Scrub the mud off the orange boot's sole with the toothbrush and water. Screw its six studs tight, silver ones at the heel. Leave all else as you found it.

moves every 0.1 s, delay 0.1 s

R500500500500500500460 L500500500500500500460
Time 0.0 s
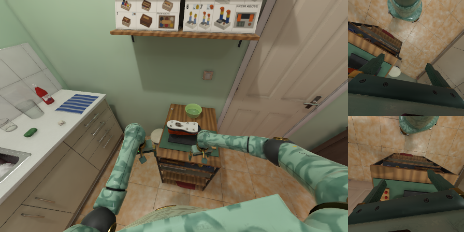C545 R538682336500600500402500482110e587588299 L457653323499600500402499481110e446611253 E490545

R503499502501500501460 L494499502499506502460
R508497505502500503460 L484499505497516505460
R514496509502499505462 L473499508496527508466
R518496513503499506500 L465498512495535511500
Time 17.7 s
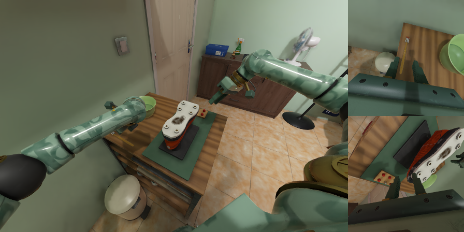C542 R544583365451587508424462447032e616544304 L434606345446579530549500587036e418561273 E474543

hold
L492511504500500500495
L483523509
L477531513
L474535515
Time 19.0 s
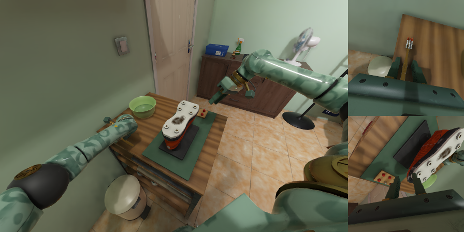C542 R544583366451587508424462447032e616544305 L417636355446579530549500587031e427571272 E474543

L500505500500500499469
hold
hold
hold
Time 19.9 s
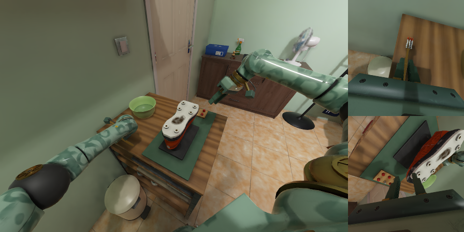C542 R543582365451587509427464442032e616544305 L417635354446579531550500587011e425571272 E474543

R471462486525471493500 L502458495500499499500e482482501
R468461486528468493500 L504451492499499498500e479478500
R467463486528467493500 L505446489499499497500e478477498
R466466486527468493500 L507442487499499496500
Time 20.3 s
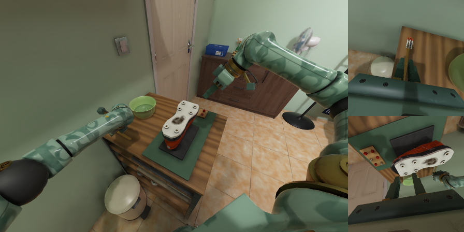C542 R531567360453586520456497410032e612544309 L418617353448580531549499587011e416564271 E474543

R464469485527468493500 L507439486499499496500
R462475486527468493500 L507439486499498496500
R460479486528468493500 L510439487499498494500
R458484485528468493500 L523445492499496486500
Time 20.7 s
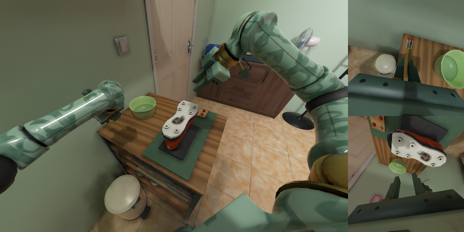C542 R515554354449580531504538408032e603546317 L421592347452583530548496588011e409553270 E474543

R457487484528468493500 L538454499498494476500
R456492485528468493500 L553468507498492468500
R455496485527468494500 L558481511498491464500
R454501485526469494500 L551491511499492469500
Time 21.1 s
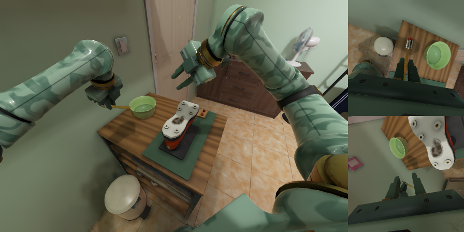C542 R497548347441572537547568444032e589550326 L436573347479594525537484591011e413542274 E474543

R456503486525471494500 L537496508500494477500
R464504487521477495500 L521499504500497487500
R476503491514484497500 L507500501
R489501495507492499500
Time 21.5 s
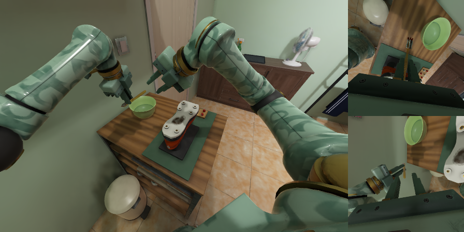C542 R478550341431564534567574498032e572558331 L452570351511597524521475594011e419542276 E474543

R497500498
R500500499500500500500
hold
R500499500500500500500
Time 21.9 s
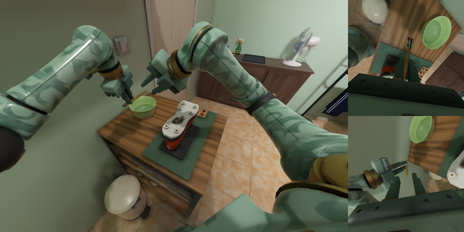C542 R476550340430563533568573504032e571559331 L452570351510597524521475594011e419542276 E474543

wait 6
L500499499
hold
hold
R492508503
R483517507
R478521509500500499500
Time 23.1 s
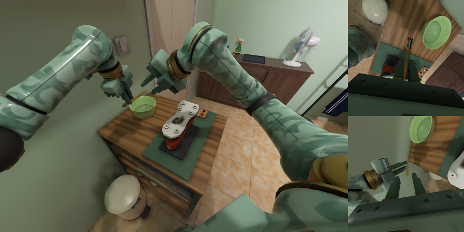C542 R474551341430563533568573504032e570560331 L452570351510597524521475594011e418542276 E474543

R478520509
R479519509
R480519509
R482516508
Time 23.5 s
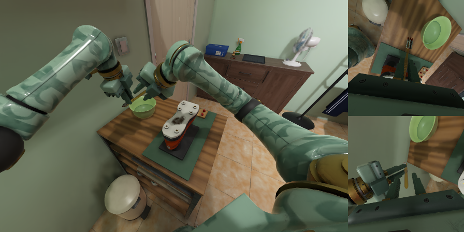C542 R465560345430564532569573504032e563566330 L452570351510597524521475594011e419542276 E474543

R485513507e486513496
R492507504e491509497
Re497504499
R500499499
